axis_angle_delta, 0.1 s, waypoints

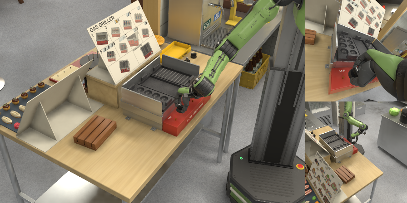R 365 -548 947, 0 -14 -99, -82 -57 8, 29, tips 15 24 124, 24 68 125, 6 68 125, -10 43 55. Base. Camera 1734 -398 2008, -78 -16 -60, -20 98 0

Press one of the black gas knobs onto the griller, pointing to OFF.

position: 0.5 0.2 -1.1; rotation: 0.51 0.30 -0.81 8.1; gripper: 1.4; thumb: 0.1 2.4 -0.7; index: -0.2 -1.2 -0.3; middle: 0.0 -1.2 -0.4; ring: 0.0 0.0 0.0
base: 0.0 0.0 0.0
